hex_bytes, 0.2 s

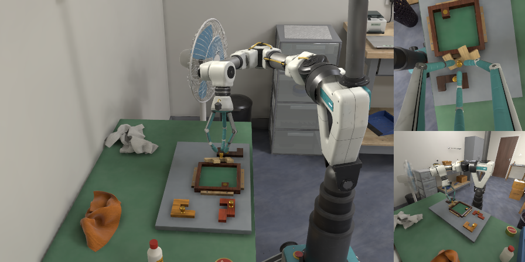R 70 836 1287, -4 93 -37, -72 23 65, 27, tips 0 -20 200, 17 10 200, -18 10 199. Base. Camera 1708, -1 51 86, 100 3 0

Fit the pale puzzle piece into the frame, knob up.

80280288E800800800E4980083A8007D87DD80082A7DD800800800800
